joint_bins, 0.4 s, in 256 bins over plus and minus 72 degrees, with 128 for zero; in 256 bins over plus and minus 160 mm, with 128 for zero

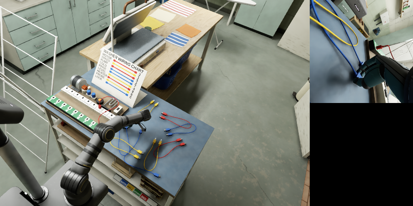R joints -10 62 -29 56 -120 -94 18, 559 71 920, 24 23 -94, -69 73 0, 12, tips 13 26 104, 18 51 106, 4 51 105. Torso joints 574. Base. Camera -172 -447 2156, 62 29 -73, 53 -84 12

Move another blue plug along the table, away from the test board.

135 124 127 127 137 129 145 0 127 124 129 129 130 129 129 129 129 128 128 128 128
